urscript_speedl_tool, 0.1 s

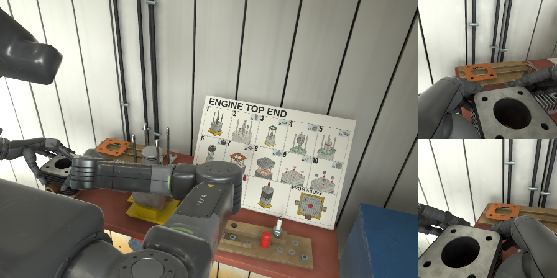R -353 566 717, -61 74 28, 29 -13 95, 96, tips 11 -14 122, 20 110 122, 4 97 126, -12 94 121, -28 101 104. L -415 565 734, 67 73 -10, -28 13 -95, 96, tips 11 12 122, 20 -110 122, 3 -99 126, -12 -95 121, -28 -96 107. Base. Camera 633, 3 52 85, 100 -5 0

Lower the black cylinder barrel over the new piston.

speedl(in_tool([0.041, 0.008, -0.048, 0.00, 0.00, 0.00]), a=5) # right
rq_move(23) # right
set_thumb([0.000, 0.000, 0.000]) # right
set_index([0.000, 0.000, 0.000]) # right
set_middle([0.000, 0.000, 0.000]) # right
set_ring([0.000, 0.000, 0.000]) # right
set_little([0.000, 0.000, 0.000]) # right
speedl(in_tool([0.043, -0.007, -0.041, 0.00, 0.00, 0.00]), a=5) # left
rq_move(26) # left
set_thumb([0.007, 0.013, 0.003]) # left
set_index([0.000, 0.000, 0.000]) # left
set_middle([0.000, 0.000, 0.000]) # left
set_ring([0.000, 0.000, 0.000]) # left
set_little([0.000, 0.000, 0.000]) # left
set_base([0.000, 0.000, 0.00])
